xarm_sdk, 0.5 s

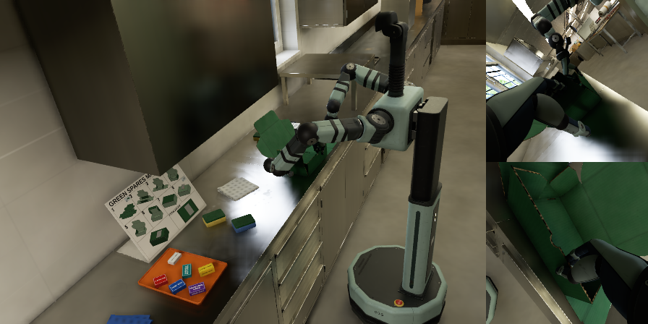R 424 16 953, -20 -5 -98, 94 26 -20, 0, tips 14 33 104, 18 43 105, 5 41 105, -10 37 101. L 440 278 1000, 1 -48 -87, -4 87 -48, 81, tips 13 5 104, 17 -89 104, 3 -89 105, -10 -92 101. Base. Camera -450 1673 1975, 57 -66 -48, -80 -59 -14
right.set_servo_cartesian([424.4, 16.4, 952.8, -168.2, -0.3, 105.5])
right.set_gripper_position(0)
right.move_thumb(13.8, 32.7, 104.0)
right.move_index(17.6, 43.0, 105.1)
right.move_middle(5.0, 41.2, 105.1)
right.move_ring(-10.2, 37.3, 101.2)
left.set_servo_cartesian([440.0, 278.1, 1000.4, -151.0, -0.4, -177.8])
left.set_gripper_position(850)
left.move_thumb(12.7, 5.2, 104.5)
left.move_index(17.5, -89.1, 103.9)
left.move_middle(3.2, -89.5, 104.5)
left.move_ring(-10.3, -92.3, 101.3)
base.move(0.0, 0.0, 0.0)

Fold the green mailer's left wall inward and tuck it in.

right.set_servo_cartesian([422.2, 15.7, 946.8, -167.8, -0.2, 105.7])
right.set_gripper_position(1)
right.move_thumb(16.5, 69.3, 80.7)
right.move_index(15.5, 21.7, 93.0)
right.move_middle(4.3, 30.7, 98.6)
right.move_ring(-8.9, 34.0, 99.4)
left.set_servo_cartesian([443.1, 207.9, 1001.9, -137.1, -0.6, -177.6])
left.set_gripper_position(839)
left.move_thumb(12.6, 5.1, 103.9)
left.move_index(17.4, -84.4, 104.9)
left.move_middle(3.2, -83.6, 105.0)
left.move_ring(-10.3, -82.9, 102.3)
